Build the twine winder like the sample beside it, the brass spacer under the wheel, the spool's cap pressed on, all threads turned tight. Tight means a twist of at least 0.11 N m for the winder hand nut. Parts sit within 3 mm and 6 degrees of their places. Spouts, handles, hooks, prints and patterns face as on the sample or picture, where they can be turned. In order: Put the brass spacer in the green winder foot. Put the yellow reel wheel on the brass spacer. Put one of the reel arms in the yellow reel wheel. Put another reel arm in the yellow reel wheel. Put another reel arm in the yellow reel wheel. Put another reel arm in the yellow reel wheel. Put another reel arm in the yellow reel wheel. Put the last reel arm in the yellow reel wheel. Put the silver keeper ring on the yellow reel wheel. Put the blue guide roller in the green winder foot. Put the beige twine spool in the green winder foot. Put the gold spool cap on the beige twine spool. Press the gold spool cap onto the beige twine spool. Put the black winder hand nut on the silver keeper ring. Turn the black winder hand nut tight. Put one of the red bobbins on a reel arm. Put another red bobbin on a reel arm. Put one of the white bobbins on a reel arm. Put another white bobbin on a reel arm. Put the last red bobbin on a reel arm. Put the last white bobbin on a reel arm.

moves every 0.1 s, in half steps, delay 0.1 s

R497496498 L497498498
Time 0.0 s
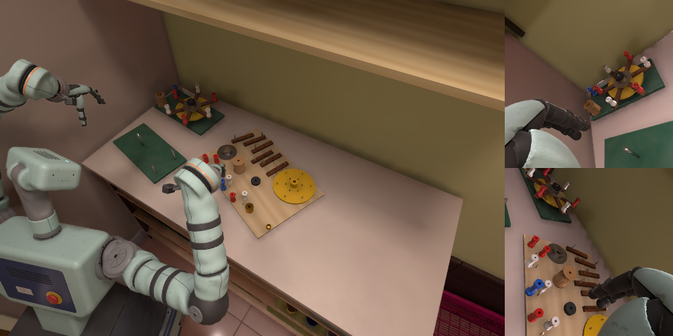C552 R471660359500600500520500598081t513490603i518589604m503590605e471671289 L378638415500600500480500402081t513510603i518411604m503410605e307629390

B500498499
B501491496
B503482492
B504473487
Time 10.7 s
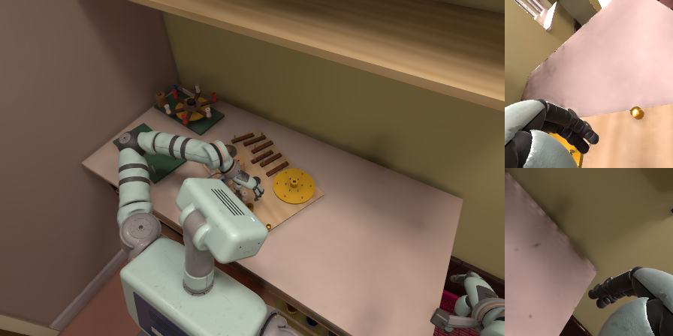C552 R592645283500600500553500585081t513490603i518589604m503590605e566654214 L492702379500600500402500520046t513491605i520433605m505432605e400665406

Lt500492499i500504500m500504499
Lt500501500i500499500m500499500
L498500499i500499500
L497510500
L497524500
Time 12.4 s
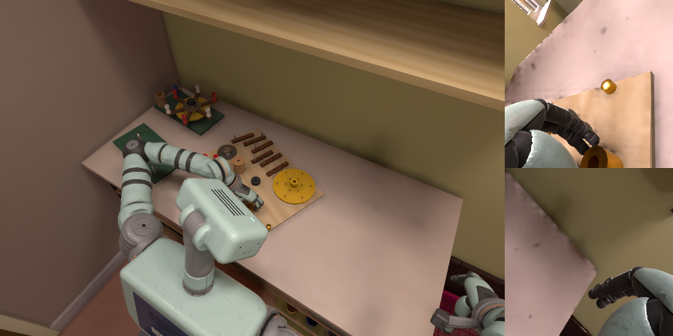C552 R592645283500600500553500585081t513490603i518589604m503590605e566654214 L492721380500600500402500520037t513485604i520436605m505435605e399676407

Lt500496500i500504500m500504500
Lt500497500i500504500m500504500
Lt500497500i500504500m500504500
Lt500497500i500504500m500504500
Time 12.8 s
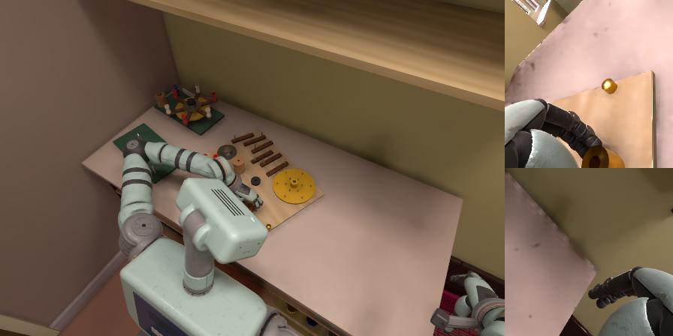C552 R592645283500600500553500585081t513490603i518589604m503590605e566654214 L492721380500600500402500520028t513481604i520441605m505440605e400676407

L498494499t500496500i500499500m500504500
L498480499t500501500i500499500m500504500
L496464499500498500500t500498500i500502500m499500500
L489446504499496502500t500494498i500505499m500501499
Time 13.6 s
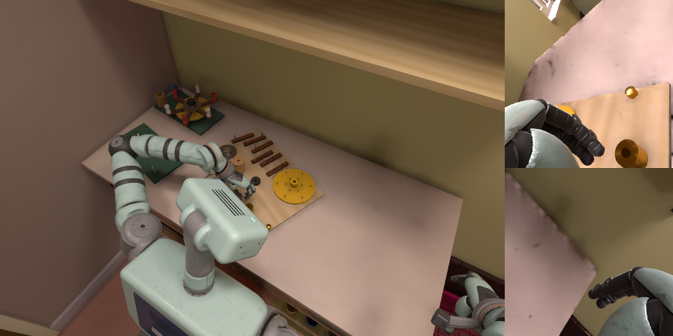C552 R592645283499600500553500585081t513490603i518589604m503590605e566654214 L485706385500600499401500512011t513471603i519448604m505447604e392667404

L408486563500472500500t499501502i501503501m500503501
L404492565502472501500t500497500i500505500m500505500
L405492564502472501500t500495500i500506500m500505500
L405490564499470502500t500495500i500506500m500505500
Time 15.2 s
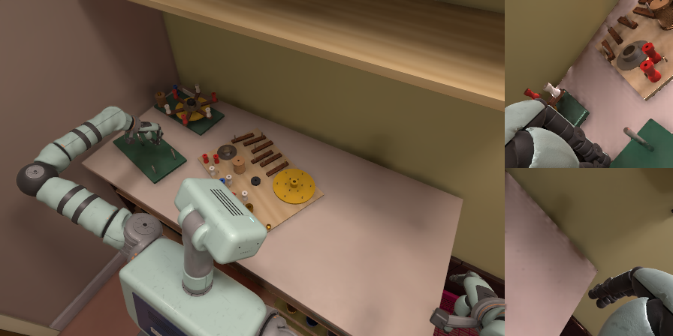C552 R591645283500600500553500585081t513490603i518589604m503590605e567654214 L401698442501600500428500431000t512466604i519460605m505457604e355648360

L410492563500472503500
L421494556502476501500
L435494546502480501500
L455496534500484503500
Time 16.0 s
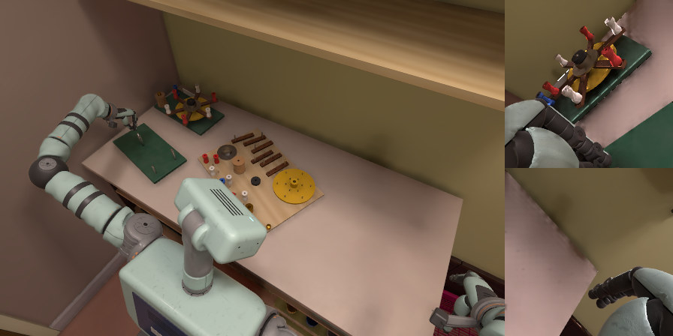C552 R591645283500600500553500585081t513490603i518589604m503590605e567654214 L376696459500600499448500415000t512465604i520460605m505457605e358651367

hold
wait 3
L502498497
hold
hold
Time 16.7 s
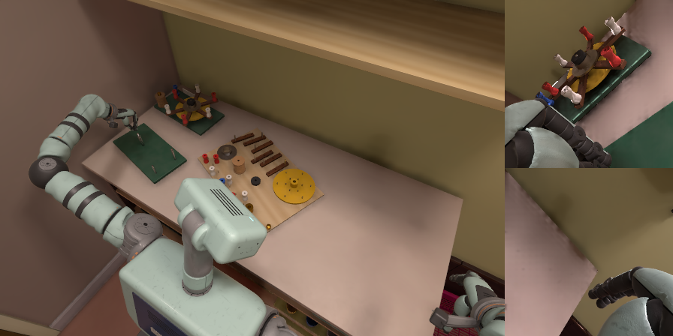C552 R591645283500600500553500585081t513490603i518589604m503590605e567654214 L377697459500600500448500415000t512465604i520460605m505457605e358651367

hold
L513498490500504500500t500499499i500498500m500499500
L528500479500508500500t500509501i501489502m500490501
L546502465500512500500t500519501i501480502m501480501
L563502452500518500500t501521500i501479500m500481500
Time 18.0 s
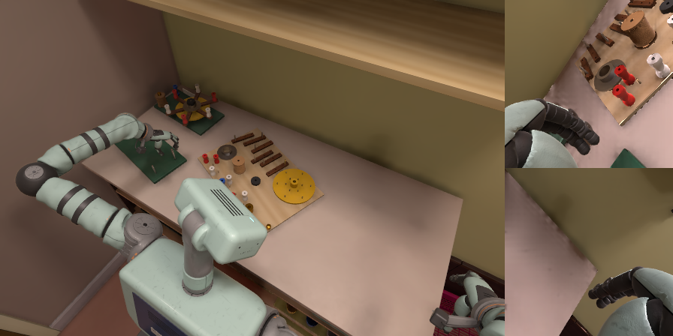C552 R591645283500600500553500585081t513490603i518589604m503590605e567654214 L418702430499600500419500442041t513488604i520434605m506433605e356647360

L593508432498528499500
L593508432498526499500
L593508432500528497500
L595508434500528497500
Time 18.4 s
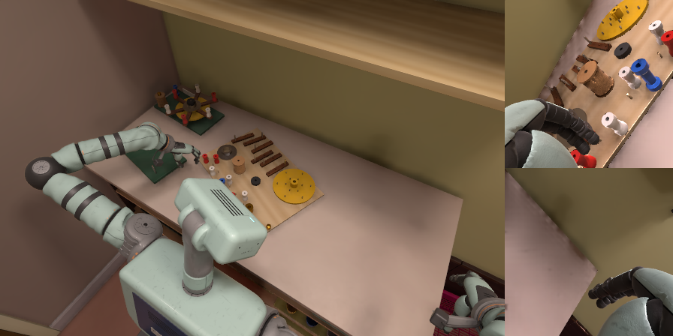C552 R591645283500600500553500585081t513490603i518589604m503590605e567654214 L439704416499600500409499459042t513488604i520433605m506433605e358649367

L596508432498528499500
L593508432500528500500
L593508432500526497500e564550585
L593508432500526497500e578546583
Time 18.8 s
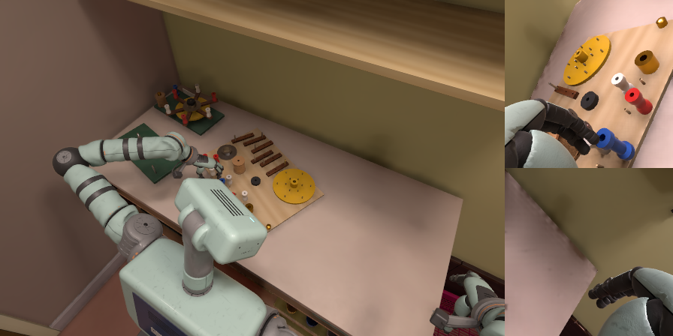C552 R591645283500600500553500585081t513490603i518589604m503590605e567654214 L460707401498600500402498480042t513488604i520433605m506433605e366658383

L590508433501526498500e595544576
L589508434500526500500e604544571
L579508442498524499500e598534553
L563510452500520497500
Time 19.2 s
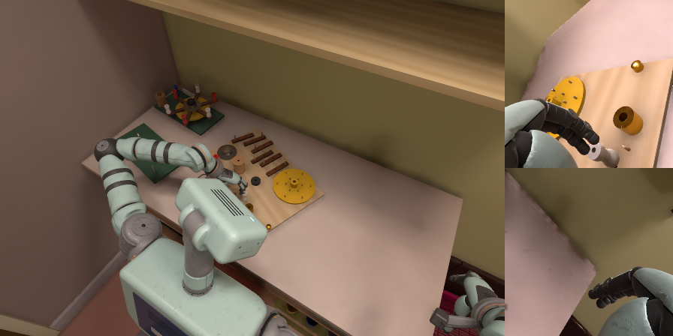C552 R591645283500600500553500585081t513490603i518589604m503590605e567654214 L481709387499600501400499500042t513488604i520433605m506433605e386667401

L542510467500512497500
L523510480498506499500
L510504490500504500500
L501500498501502498500
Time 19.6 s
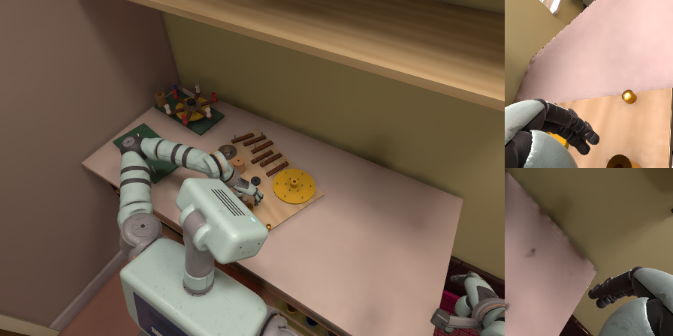C552 R592645283500600500553500585081t513490603i518589604m503590605e566654214 L492712379499600500401499510042t513488604i520433605m506433605e400671406

hold
hold
hold
hold
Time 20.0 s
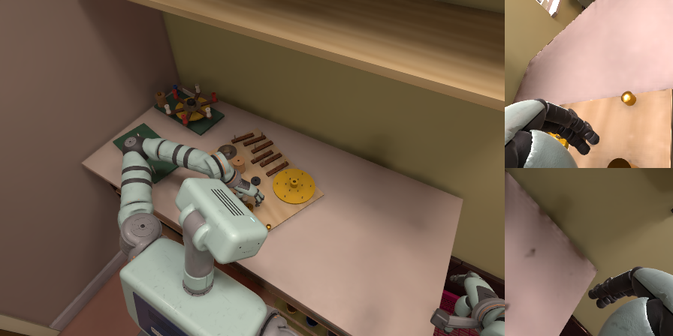C552 R592645283500600500553500585081t513490603i518589604m503590605e566654214 L493712379500600500401500511042t513488604i520433605m506433605e400672407

L496496499
L494496501
L496498499
hold
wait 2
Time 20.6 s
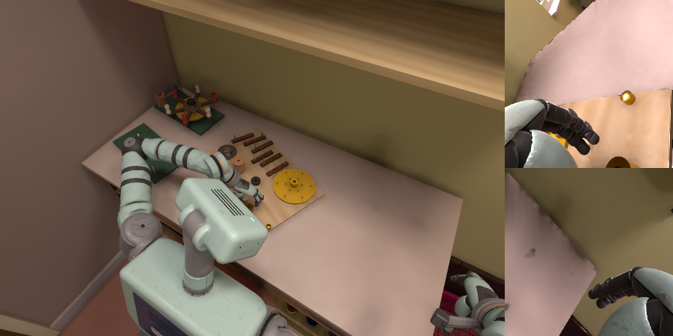C552 R592645283500600500553500585081t513490603i518589604m503590605e566654214 L492712379500600500401500511042t513488604i520433605m506433605e400672406

L497506498
L497516498
L496526499
L496532499
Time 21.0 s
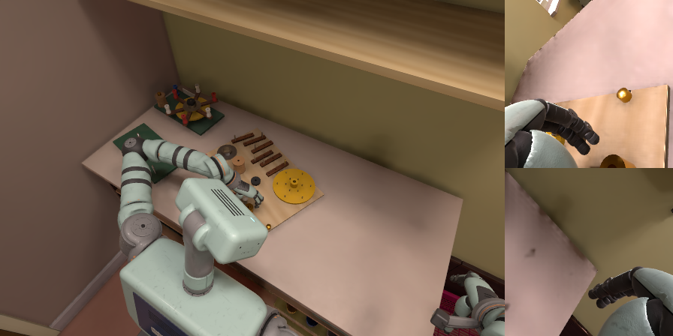C552 R592645283500600500553500585081t513490603i518589604m503590605e566654214 L492715379500600500401500511042t513488604i520433605m506433605e400673407

L498526499
L498516499
L498506499
hold
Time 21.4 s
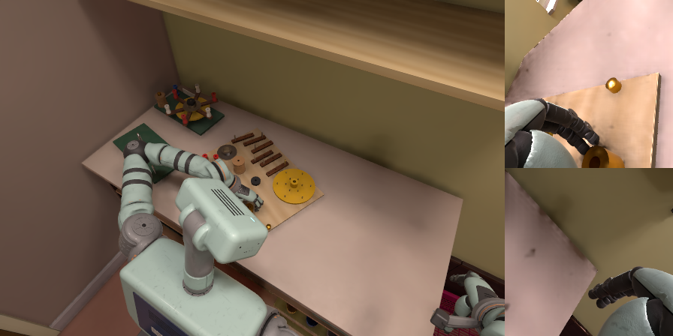C552 R592645283500600500553500585081t513490603i518589604m503590605e566654214 L492721379500600500401500511042t513488604i520433605m506433605e400677407

hold
Lt500497500i500503500m500503500
Lt500495500i500505500m500505500
Li500505500
Lt500496500i500505500m500505500
Lt500496500i500505500m500505500
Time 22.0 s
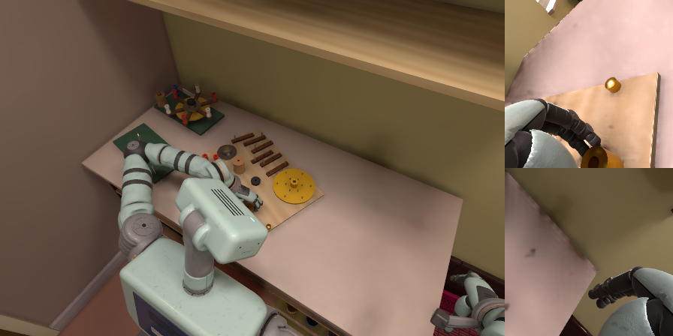C552 R592645283500600500553500585081t513490603i518589604m503590605e566654214 L492721379500600500401500511034t513484604i520438605m506438605e400677407

Li500505500m500505500
Lt500496500i500505500m500505500
Lt500499500i500505500m500499500
Lt500498500i500501500m500501500
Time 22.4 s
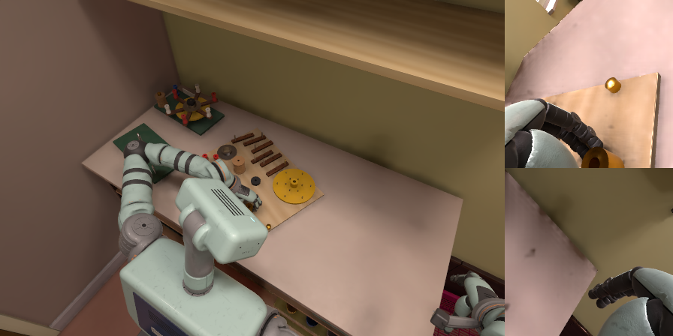C552 R592645283500600500553500585081t513490603i518589604m503590605e566654214 L492721379500600500401500511026t513481604i520443605m506442605e400677407

Lt500492498i499502499m499504498
Lt501486497i499505498m499507498
Lt501490498i499504499m500505499
Lt501490498i499506499m500505499
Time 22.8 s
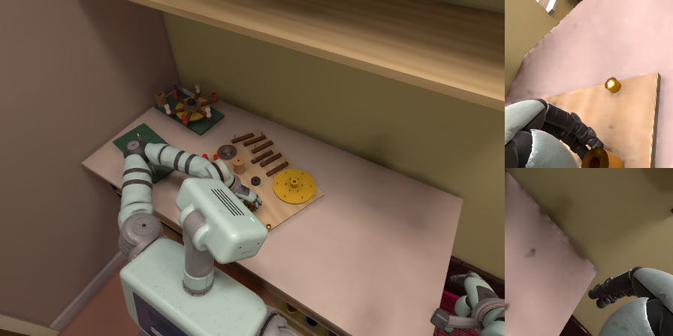C552 R592645283500600500553500585081t513490603i518589604m503590605e566654214 L492721379500600500401500511024t513480604i520444605m505443605e400677407

hold
Lm500505498
Lt500489497
hold
Lt500488497
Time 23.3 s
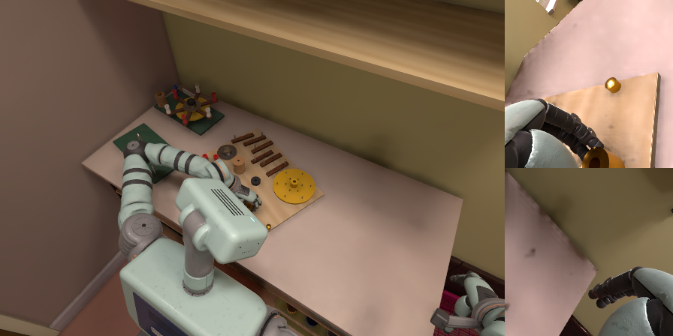C552 R592645283500600500553500585081t513490603i518589604m503590605e566654214 L492721379500600500401500511024t513480604i520444605m505444605e400677407

hold
Lt501488497i499506498m500506498
hold
L497496500t501487497
L497484500
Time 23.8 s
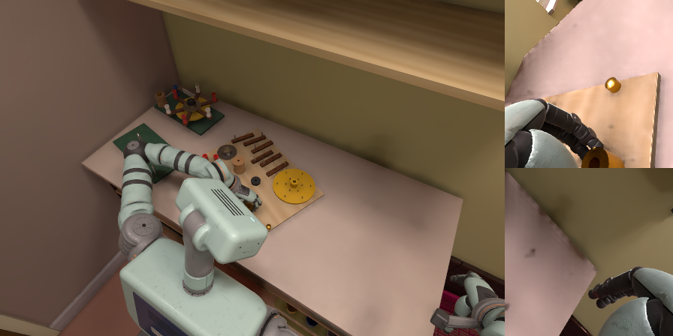C552 R592645283500600500553500585081t513490603i518589604m503590605e566654214 L492721379500600500401500511023t513480604i520444605m505444605e400677407

L498472499i499507498
L498468499t501486497
L498470499
L498482499
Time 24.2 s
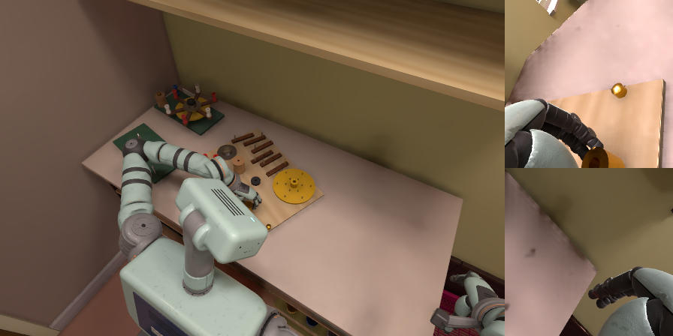C552 R592645283500600500553500585081t513490603i518589604m503590605e566654214 L492716379500600501401500511023t513480604i520444605m506444605e400674407

hold
hold
L494480501
L486464505498498499500
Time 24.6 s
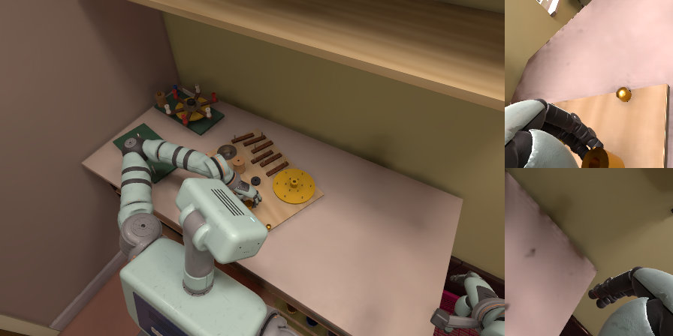C552 R592645283500600500553500585081t513490603i518589604m503590605e566654214 L492714379500600500401500511023t513480604i520444605m506444605e400673407

L466460522500490500500
L440462540500484500500
L420470553500478500500
L408480563500474500500
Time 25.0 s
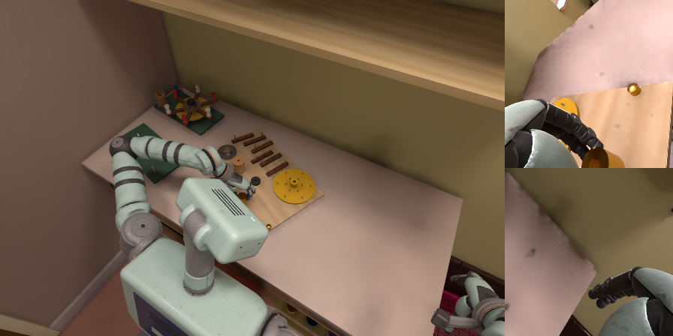C552 R592645283499600500553500585081t513490603i518589604m503590605e566654214 L485707384500600500400500504023t513480604i520444605m506444605e390667402

L402486567500474500500
L402488567500472500500
L402488567500472503500
L402486567500472503500
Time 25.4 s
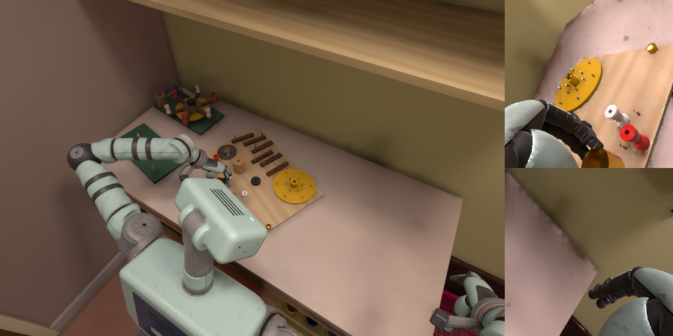C552 R591645283500600500553500585081t513490603i518589604m503590605e566654214 L467704397501600500401501486023t513480604i520444605m506444605e368658385

L404486568500472500500
L401486568500472500500
L402486567502474501500e478484449
L404486565500474503500
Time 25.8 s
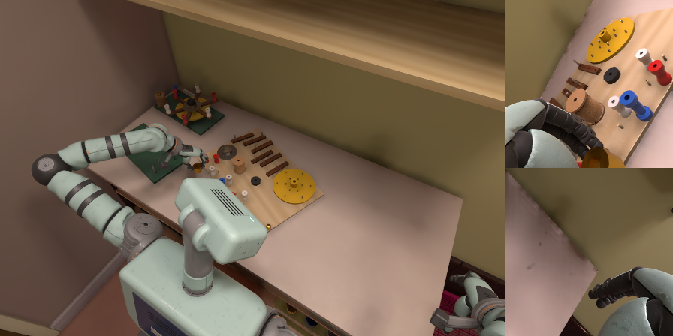C552 R591645283500600500553500585081t513490603i518589604m503590605e567654214 L442701413501600499407501463023t513480604i520444605m506444605e358649367

L404488565500472503500
L404488568502472501500
L404486568502472501500
L404486565500472503500
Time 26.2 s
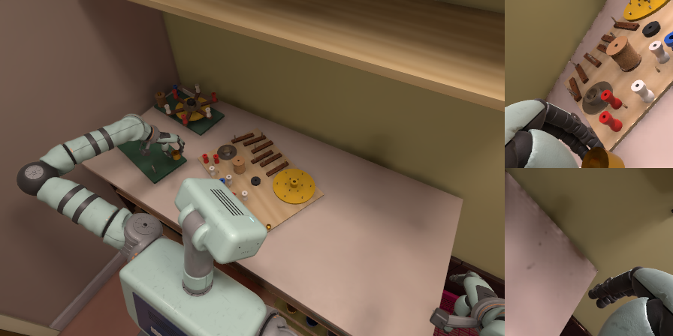C552 R591645283500600500553500585081t513490603i518589604m503590605e567654214 L421699428501600500417500444023t513480604i520444605m506444605e356647359

L405488566499472502500
L404488568500472500500
L405488566502474501500
L406488565500474503500
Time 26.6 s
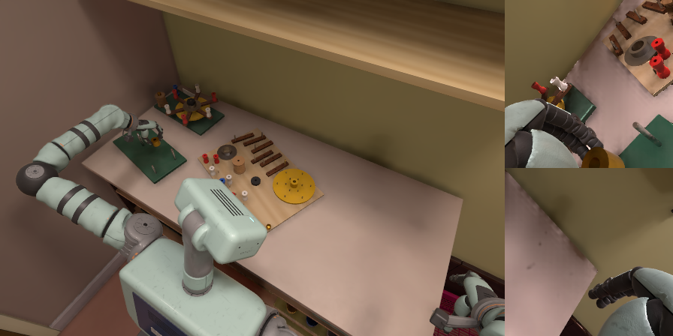C552 R591645283500600500553500585081t513490603i518589604m503590605e567654214 L399696443501600499431500428023t513480604i520444605m506444605e356647360

L418490556500476503500
L432496547502480501500
L455504534502486501500
L473508520500490503500
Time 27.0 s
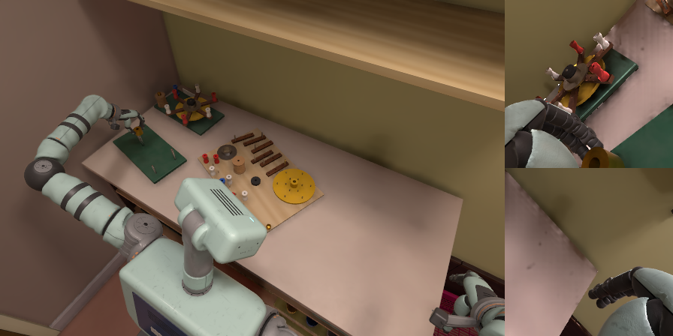C552 R591645283500600500553500585081t513490603i518589604m503590605e567654214 L380695456501600500444500417023t513480604i520444605m506444605e357650365

L488504509
hold
hold
hold
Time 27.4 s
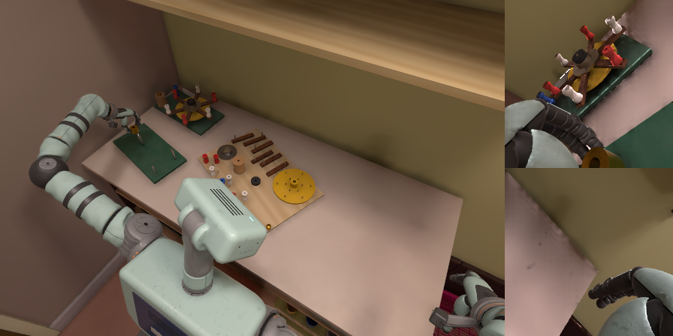C552 R591645283500600500553500585081t513490603i518589604m503590605e567654214 L376697459500600500448500415023t513480604i520444605m506444605e358650367

Lt502486496
L502496497
L505496496
hold
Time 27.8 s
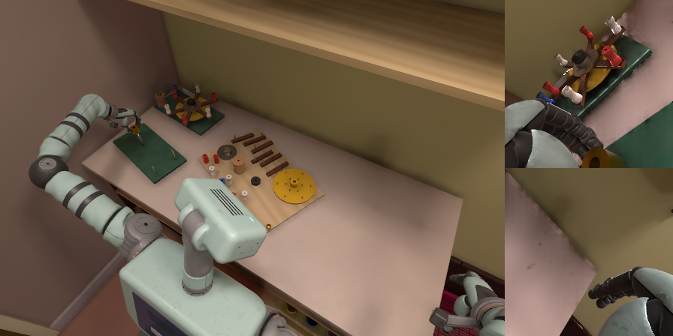C552 R591645283500600500553500585081t513490603i518589604m503590605e567654214 L377697459499600500448500415023t513479604i520444605m506444605e358650367

hold
hold
L499506502
L498514503503500500500
L499520502
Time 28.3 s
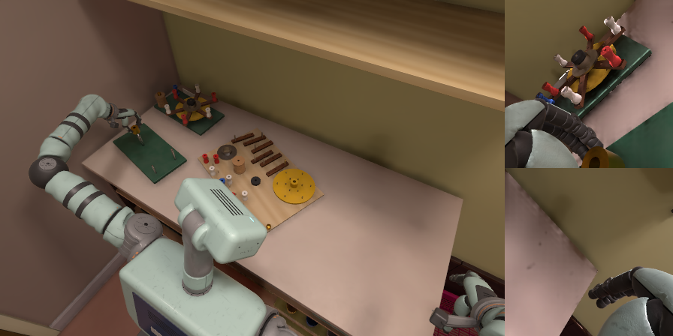C552 R591645283500600500553500585081t513490603i518589604m503590605e567654214 L377697459499600500448500415023t513479604i520444605m506444605e358651368

L498522499
L500520497
L500520497
L500530497
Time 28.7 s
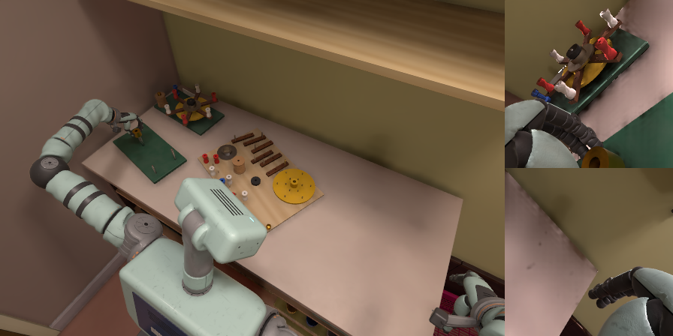C552 R591645283500600500553500585081t513490603i518589604m503590605e567654214 L377703459500600501448501415023t513479604i520444605m506444605e358651368

L500544497
L500548497
L498544499
L500532497
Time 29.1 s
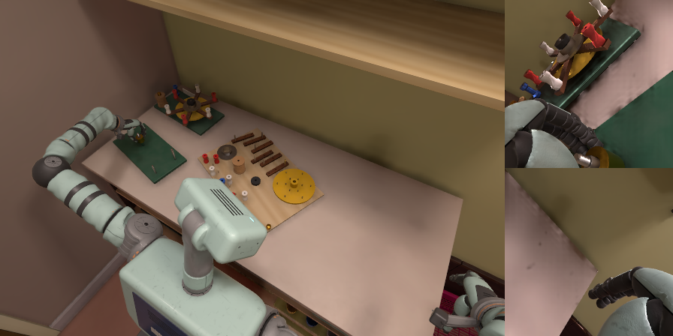C552 R591645284500600500553500585081t513490603i518589604m503590605e567654214 L377713459500600501448501415023t513479604i520444605m506444605e358652369

L500520497
L501506498
L500498497
L500496497
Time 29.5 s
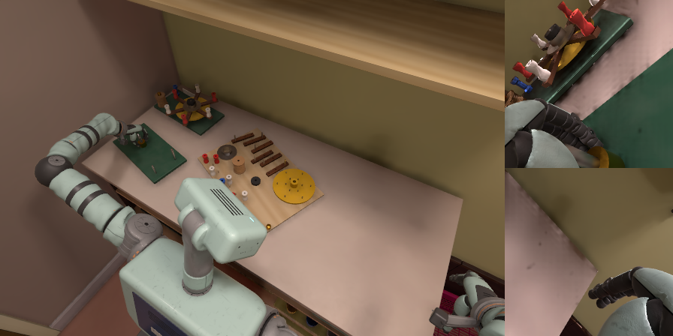C552 R591645283500600500553500585081t513490603i518589604m503590605e567654214 L377718460500600501448501415023t513479604i520444605m506444605e358653371

hold
Lt500489498i500506499m500505499
Lt500496500i500502500m500502500
Lt500501500i500499500m500499500
Lt500501500i499499500
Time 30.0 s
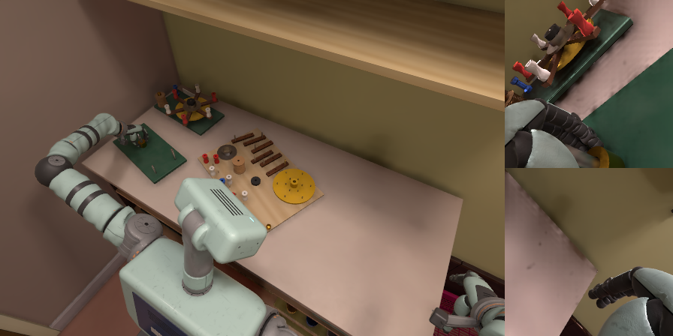C552 R591645283500600500553500585081t513490603i518589604m503590605e567654214 L377718460500600501448501415024t513480604i520443605m506443606e358653371

Lt500502499i499498499m500498499
Lt500502500i500498500m500498500
Lt500505500i500494500m500493500
Lt500506500i500492500m500492500
Li500494500
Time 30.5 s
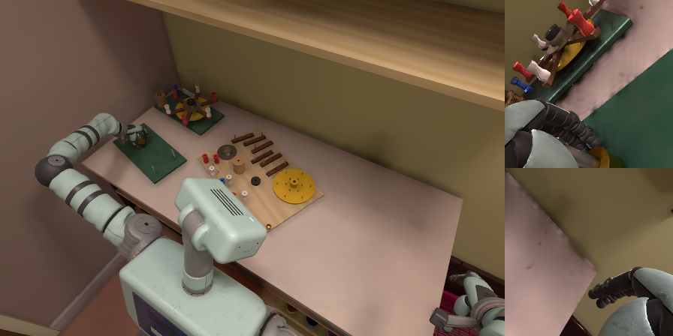C552 R591645283500600500553500585081t513490603i518589604m503590605e567654214 L377718459500600501448501415034t513484604i520438605m506438605e358653371

hold
hold
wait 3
L500494497
L498480499
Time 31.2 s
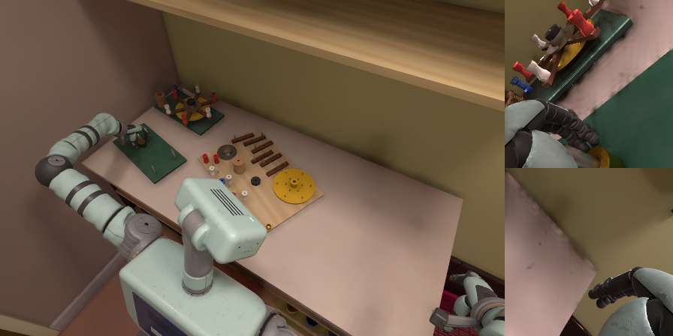C552 R591645283500600500553500585081t513490603i518589604m503590605e567654214 L377718459500600501448501415042t513488604i520434605m506433605e358653371

L501462498
L509442494
L520432490
L547440480
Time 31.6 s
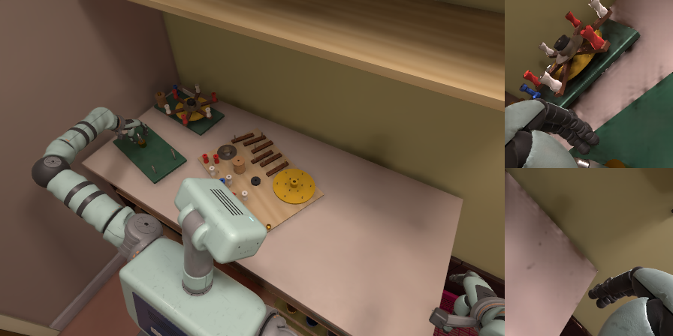C552 R591645283500600500553500585081t513490603i518589604m503590605e567654214 L378709459499600501448501415042t513488604i520434605m506433605e358652369

L577454470500498500500e496490485
L596474462
L608490459498498499500
L611498458
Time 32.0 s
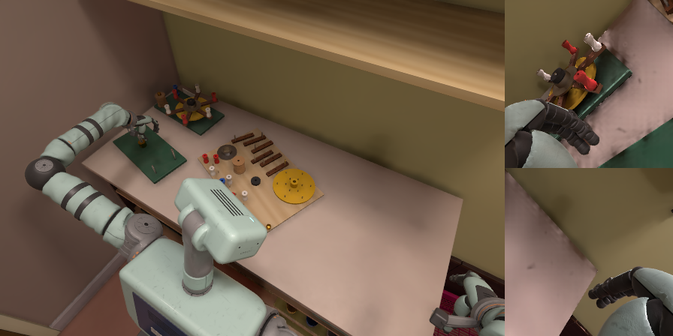C552 R591645283500600500553500585081t513490603i518589604m503590605e567654214 L396701453499600501449500414042t513488604i520434605m506433605e357649365

L611498458
L610496457500498497500
L610496457
L610498457
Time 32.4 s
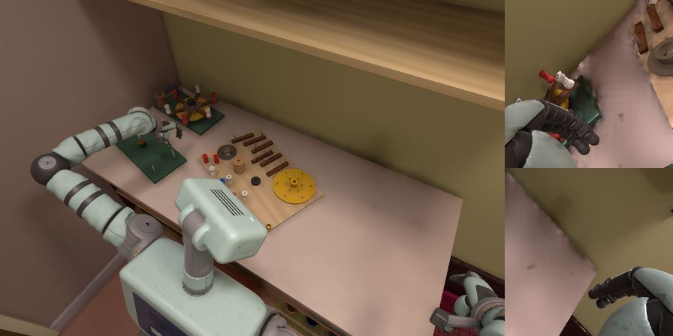C552 R591645283500600500553500585081t513490603i518589604m503590605e567654214 L421701444499600501450500413042t513488604i520434605m506433605e360648369

L608498459500498497500
L608498459
L610498460498498499500e553558582
L611496458
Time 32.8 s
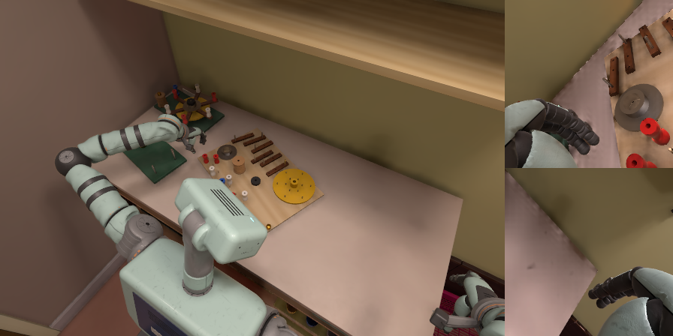C552 R591645283500600500553500585081t513490603i518589604m503590605e567654214 L446701435499600500451500413042t513488604i520434605m506433605e365657382

L610496457501498498500
L610498457
L610496457500498500500
L610496457498498499500
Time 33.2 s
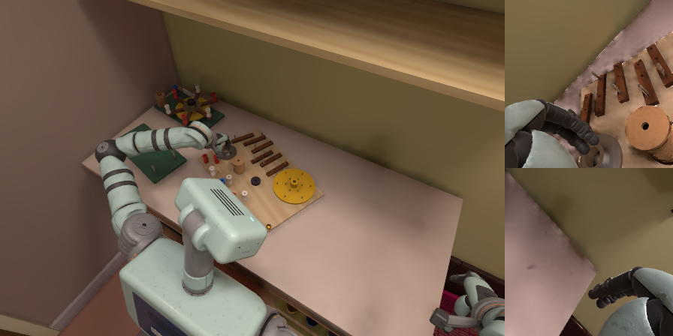C552 R591645283500600500553500585081t513490603i518589604m503590605e566654214 L471701427500600501452500412042t513488604i520434605m506433605e383668399

L610496457
L608498459501498498500
L607498458
L607496458
